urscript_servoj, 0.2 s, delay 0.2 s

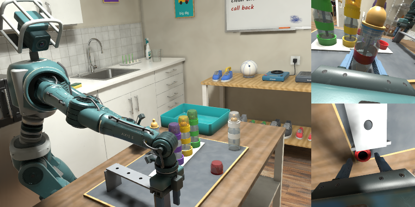R joints 66 79 -87 34 104 -76 16, 305 -756 866, -1 0 -100, 89 45 -1, 66. L joints 48 -12 -83 53 -31 4 -103, 469 -307 860, 32 -93 -19, -94 -33 1, 51. Torso joints 400. Base. Camera -1 -1432 1421, 38 88 -29, 91 -41 -8
servoj([1.1574, 1.3775, -1.5100, 0.5887, 1.8111, -1.3241, 0.2830]) # right
rq_move(103) # right
servoj([0.8359, -0.2023, -1.4434, 0.9320, -0.5340, 0.0650, -1.7893]) # left
rq_move(138) # left
set_torso([0.400])
set_base([0.000, 0.000, 0.0000])

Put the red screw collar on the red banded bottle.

servoj([1.1127, 1.3535, -1.5079, 0.5536, 1.8450, -1.2956, 0.2613]) # right
servoj([0.8352, -0.2029, -1.4425, 0.9311, -0.5343, 0.0658, -1.7894]) # left
rq_move(149) # left
